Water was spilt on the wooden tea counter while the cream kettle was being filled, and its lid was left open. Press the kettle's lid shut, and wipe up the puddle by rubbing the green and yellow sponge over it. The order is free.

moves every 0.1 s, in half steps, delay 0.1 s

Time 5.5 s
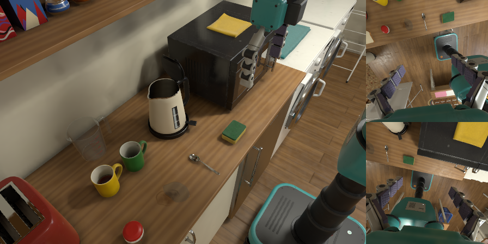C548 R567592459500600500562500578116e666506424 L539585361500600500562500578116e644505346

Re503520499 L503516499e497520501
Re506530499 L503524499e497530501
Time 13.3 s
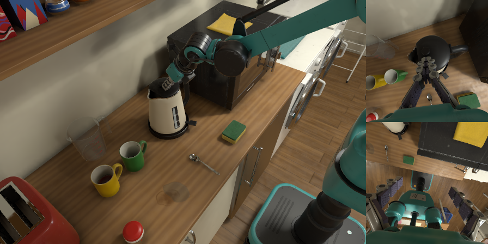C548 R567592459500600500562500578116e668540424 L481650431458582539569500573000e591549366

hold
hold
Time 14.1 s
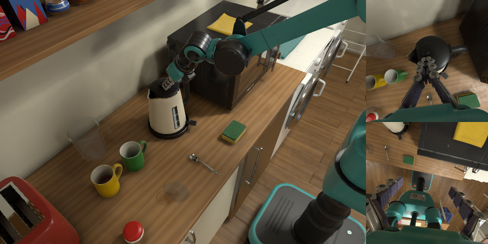C548 R567592459500600500562500578116e668540424 L481650431458582539569500573000e591549366

hold
L503500499
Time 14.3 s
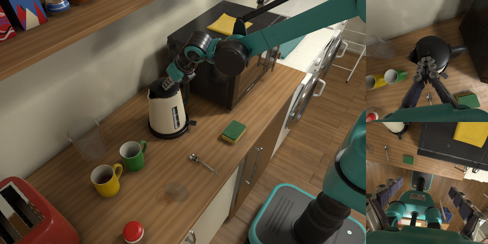C548 R567592459500600500562500578116e668540424 L481650431458582539569500573000e591549366

L503504499
L503506499500502500500
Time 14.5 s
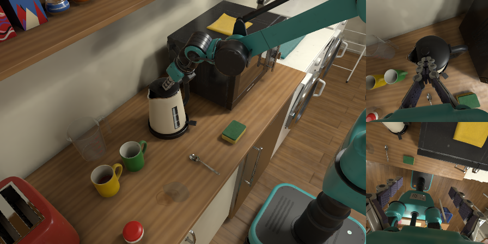C548 R567592459500600500562500578116e668540424 L481650431458582539569500573000e591549366

L503508499
L503510499
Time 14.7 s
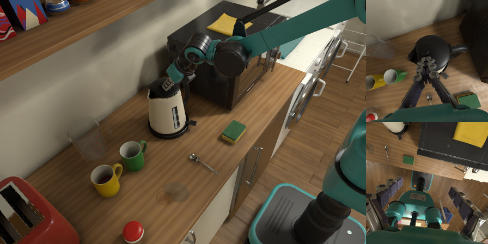C548 R567592459500600500562500578116e668540424 L481651431458582539569500572000e590549366

L503510499
L504510498
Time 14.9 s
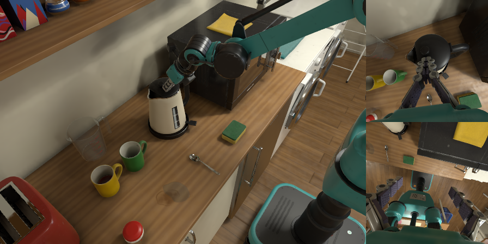C548 R567592459500600500562500578116e668540424 L481652431458582540569500572000e590550367

L504508498
L503508499
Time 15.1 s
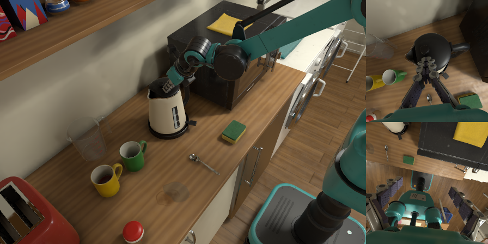C548 R567592459500600500562500578116e668540424 L481653431458582540569500572000e589550367

L503512499
L502496501
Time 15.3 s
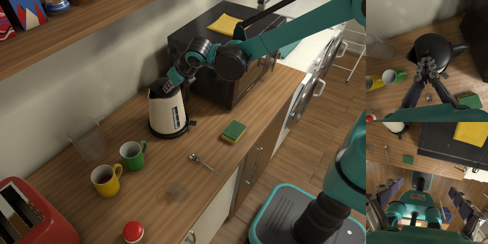C548 R568592459500600500562500578116e668540424 L481653431458582540569500572000e589550367

hold
hold
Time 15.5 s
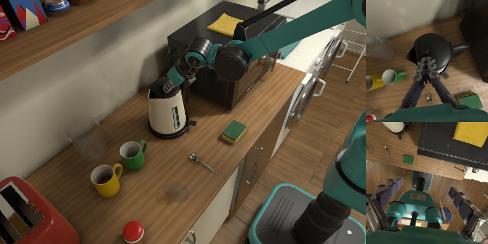C548 R568592459500600500562500578116e668540424 L481653431458582540569500572000e589550367

hold
hold
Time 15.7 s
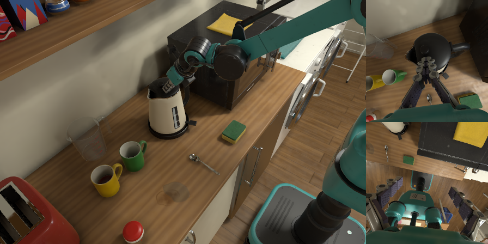C548 R567592459500600500562500578116e668540424 L481653431458582540569500572000e589550367

hold
L509480496
